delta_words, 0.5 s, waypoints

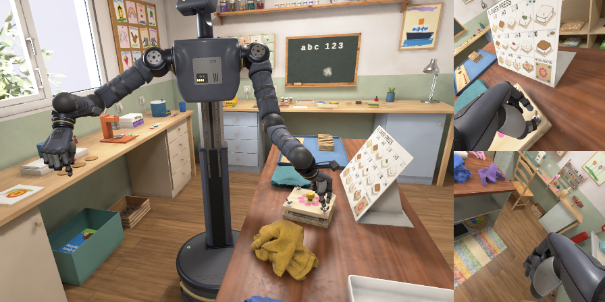R -503 335 804, -1 100 0, 6 0 -100, 0, tips 21 44 80, 17 48 125, 6 43 74, -10 40 66, -22 39 60. L 331 532 899, 13 98 -13, -69 -1 -72, 7, tips 15 -31 124, 16 -62 125, 6 -43 74, -10 -40 66, -21 -39 59. Base. Camera 629, -2 34 94, 100 5 0

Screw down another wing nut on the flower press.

R up 1t500500500i500500500m500500500r500499501l500500500 L left 1 down 21 away 1 cw 35 tipright 1 close 1t500500500i500500500m500500500r500500500l500500500 B500500500
